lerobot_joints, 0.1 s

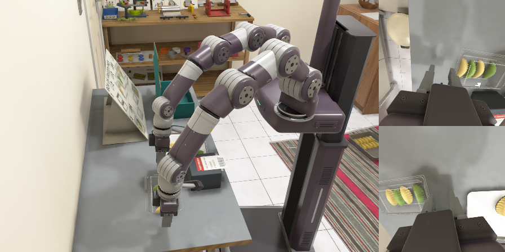R joints -36 74 9 48 7 39 24, 512 167 54, 8 15 -99, 13 -98 -14, 36. L joints 34 49 47 44 14 40 -39, 481 429 54, 11 -12 -99, 10 -99 13, 36. Torso joints 782. Base. Camera 429 1167 888, -2 -83 -56, -100 1 1
{"right_j1.pos": -36.5, "right_j2.pos": 74.4, "right_j3.pos": 9.5, "right_j4.pos": 48.1, "right_j5.pos": 6.8, "right_j6.pos": 39.3, "right_j7.pos": 24.4, "right_grip.pos": 39, "left_j1.pos": 33.9, "left_j2.pos": 49.0, "left_j3.pos": 46.5, "left_j4.pos": 44.1, "left_j5.pos": 14.4, "left_j6.pos": 40.0, "left_j7.pos": -38.7, "left_grip.pos": 38, "t1.pos": 782.3, "forward.pos": 0.0, "left.pos": 0.0, "turn_left.pos": 0.0}

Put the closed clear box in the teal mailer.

{"right_j1.pos": -36.5, "right_j2.pos": 77.9, "right_j3.pos": 9.0, "right_j4.pos": 45.5, "right_j5.pos": 6.9, "right_j6.pos": 38.7, "right_j7.pos": 24.3, "right_grip.pos": 39, "left_j1.pos": 33.6, "left_j2.pos": 52.4, "left_j3.pos": 46.1, "left_j4.pos": 42.4, "left_j5.pos": 15.3, "left_j6.pos": 38.7, "left_j7.pos": -39.7, "left_grip.pos": 38, "t1.pos": 782.3, "forward.pos": -0.1, "left.pos": 0.0, "turn_left.pos": 0.0}
